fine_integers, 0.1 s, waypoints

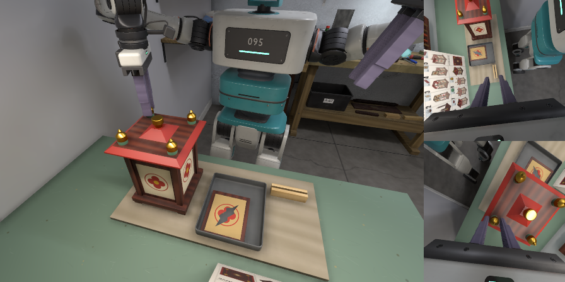R 436 -233 270, 0 0 -100, 89 45 0, 33. L 374 258 409, 3 -31 -95, -99 -11 0, 28. Base. Camera 840 122 552, -73 -28 -62, -37 93 1
43560,-23306,27041,16514,26706,66,3313,37361,25822,40941,21695,-19394,3459,2772,0,0,0

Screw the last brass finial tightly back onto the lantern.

43562,-23273,27129,2326,31371,-13,3400,37395,25749,40931,21734,-19413,3466,2772,1,-1,-3
